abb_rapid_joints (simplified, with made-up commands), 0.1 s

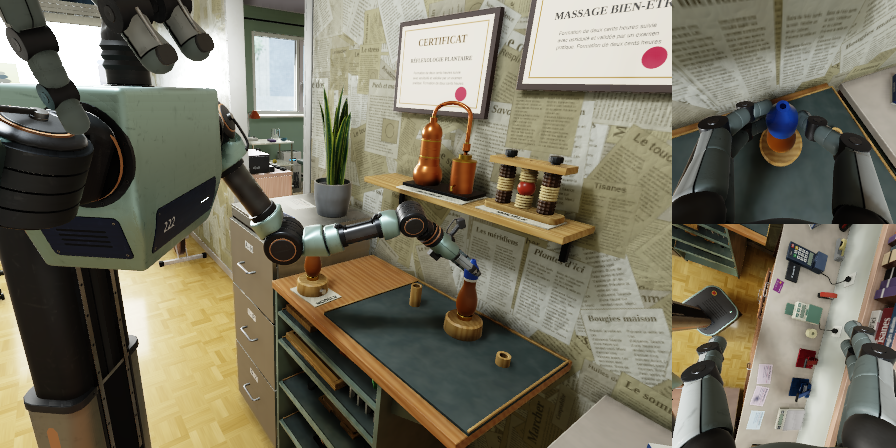R joints 66 108 126 -47 109 -108, 245 -368 1497, 42 11 -90, 78 -54 31, 126, tips 0 -75 146, 12 74 147, -12 74 147. L joints 24 11 84 -3 -58 106, 710 358 1064, 76 21 -61, 27 -96 -1, 27, tips 0 21 145, 12 -20 146, -12 -25 146. Torso joints 862. Base. Camera 396 -608 1497, -5 95 -32, 100 6 4
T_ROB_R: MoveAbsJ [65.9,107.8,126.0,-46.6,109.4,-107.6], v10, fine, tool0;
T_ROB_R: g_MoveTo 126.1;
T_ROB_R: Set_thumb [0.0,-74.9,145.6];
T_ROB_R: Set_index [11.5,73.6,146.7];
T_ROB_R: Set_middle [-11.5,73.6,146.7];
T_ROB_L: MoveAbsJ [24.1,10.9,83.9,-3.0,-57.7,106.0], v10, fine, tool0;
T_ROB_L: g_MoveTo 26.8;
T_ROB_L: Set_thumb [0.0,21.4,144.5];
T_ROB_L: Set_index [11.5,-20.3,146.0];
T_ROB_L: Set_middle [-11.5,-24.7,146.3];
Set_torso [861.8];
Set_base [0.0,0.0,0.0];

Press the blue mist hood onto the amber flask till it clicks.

T_ROB_R: MoveAbsJ [63.3,111.5,125.8,-45.8,106.1,-110.2], v150, fine, tool0;
T_ROB_L: MoveAbsJ [24.3,10.9,79.7,-2.0,-56.7,105.6], v200, fine, tool0;
T_ROB_L: g_MoveTo 11.9;
T_ROB_L: Set_thumb [0.0,-16.0,122.9];
T_ROB_L: Set_index [11.5,9.8,131.2];
T_ROB_L: Set_middle [-11.5,8.4,132.3];
Set_torso [860.6];
